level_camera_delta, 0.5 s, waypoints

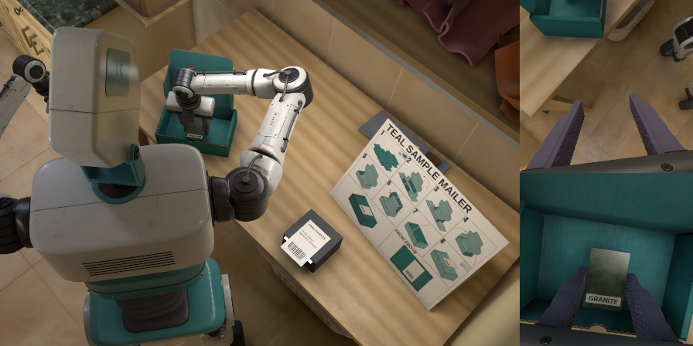R -161 1383 933, 3 99 13, 98 -1 -18, 52. L -441 1308 900, 42 91 2, 3 0 -100, 62. Base. Camera 1430, 2 87 49, 100 -2 0

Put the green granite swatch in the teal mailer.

R499528502501500501514 L500500500500500500500 B500500500
